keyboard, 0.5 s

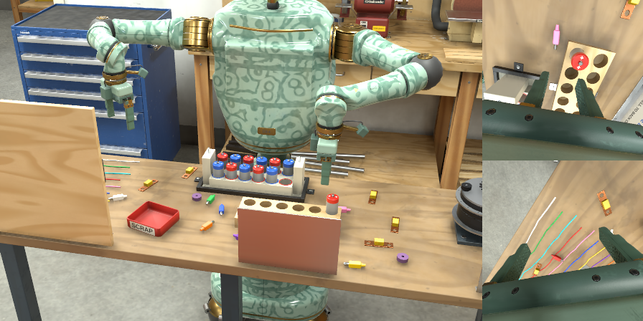R -370 739 1597, 0 100 0, 63 0 -77, 110. L 216 790 1338, 0 100 1, -22 1 -98, 43. Base. Camera 917, -1 49 87, 100 1 0

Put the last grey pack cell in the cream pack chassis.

L> d13 f10 s24
